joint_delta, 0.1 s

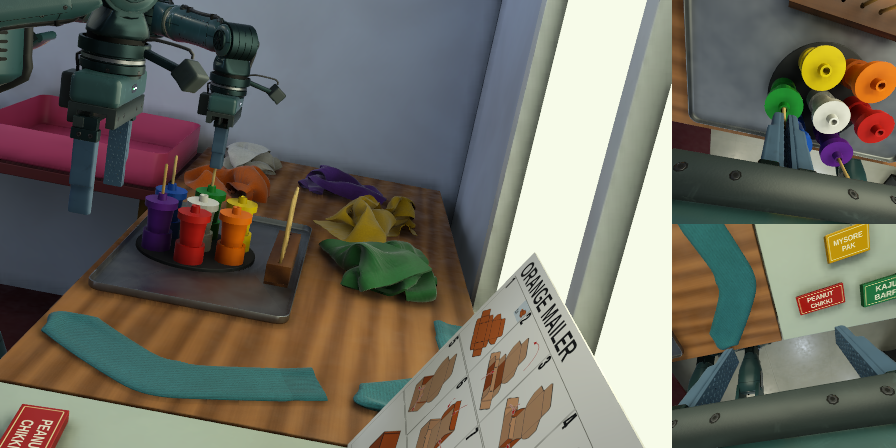R joints 94 79 -77 112 -83 105 -145, 378 -381 1033, 0 0 -100, 0 -100 0, 110. L joints 84 64 -85 114 88 -90 51, 409 277 930, -1 -1 -100, 1 -100 1, 4. Torso joints 376. Base. Camera 610 -1282 1292, 2 96 -27, 98 3 18

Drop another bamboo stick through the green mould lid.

R500499500499500500500500 L496500498498496505499496 B500500500
